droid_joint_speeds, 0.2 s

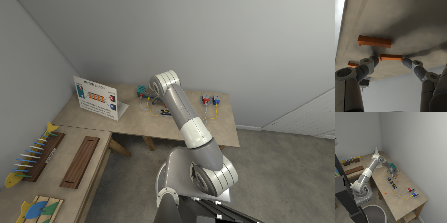R joints -37 67 1 77 -67 56 24, 670 260 824, 37 -44 -82, 79 62 2, 54, tips 0 -41 176, 30 125 157, 0 37 178, -30 122 159. Torso joints 839. Base. Camera 6 166 1693, 52 8 -85, 15 -99 0

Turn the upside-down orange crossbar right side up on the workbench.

[0.00, 0.00, 0.00, 0.00, 0.00, 0.00, 0.00, 0.77, 0.000, 0.027, -0.002, 0.000, -0.026, 0.021, 0.000, -0.025, -0.005, 0.000, -0.037, 0.029, 0.000, 0.000, 0.000, 0.00]
